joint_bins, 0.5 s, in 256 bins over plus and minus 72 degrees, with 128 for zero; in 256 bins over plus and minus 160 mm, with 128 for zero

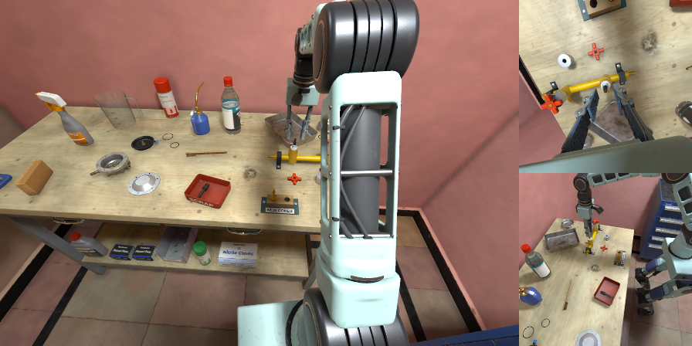R joints 1 34 -7 76 4 71 1, 593 -57 144, -1 0 -100, 17 99 0, 34. Torso joints 353. Camera 0 128 589, 68 -6 -73, -9 -100 0

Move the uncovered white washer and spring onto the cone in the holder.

128 130 128 131 128 124 128 63 128
